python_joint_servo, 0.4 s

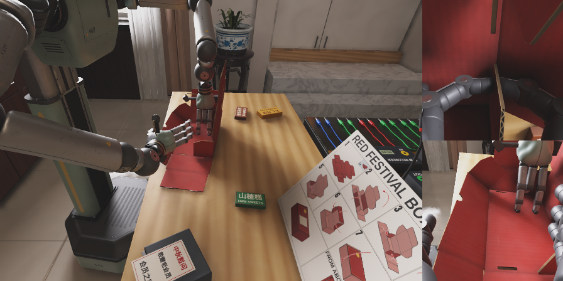R joints 52 67 -100 107 -4 42 118, 383 -115 106, 1 98 -19, 98 3 19, 125, tips 0 -72 145, 23 71 147, 0 71 147, -23 71 147. L joints 89 19 -118 99 -66 -9 78, 479 109 21, 5 8 -100, 1 100 8, 0, tips 0 11 128, 23 -82 143, 0 -5 130, -23 -80 145. Torso joints 734. Base. Camera 619 -817 586, -10 81 -58, 99 15 3
right.servo_j([0.900, 1.177, -1.747, 1.864, -0.070, 0.739, 2.065])
right.gripper.move(0.125)
right.move_thumb(0.000, -0.072, 0.145)
right.move_index(0.023, 0.071, 0.147)
right.move_middle(0.000, 0.071, 0.147)
right.move_ring(-0.023, 0.071, 0.147)
left.servo_j([1.549, 0.336, -2.066, 1.725, -1.147, -0.160, 1.368])
left.gripper.move(0.000)
left.move_thumb(0.000, 0.011, 0.128)
left.move_index(0.023, -0.082, 0.143)
left.move_middle(0.000, -0.005, 0.130)
left.move_ring(-0.023, -0.080, 0.145)
torso.move(0.734)
base.move(0.000, 0.000, 0.000)

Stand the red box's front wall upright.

right.servo_j([0.880, 1.153, -1.882, 1.800, 0.077, 0.828, 1.642])
right.move_index(0.023, 0.071, 0.146)
right.move_middle(0.000, 0.071, 0.146)
right.move_ring(-0.023, 0.071, 0.146)
left.servo_j([1.530, 0.262, -2.090, 1.681, -1.197, -0.170, 1.412])
left.move_thumb(0.000, 0.002, 0.122)
left.move_index(0.023, -0.078, 0.145)
left.move_middle(0.000, 0.012, 0.119)
left.move_ring(-0.023, -0.080, 0.144)
torso.move(0.731)
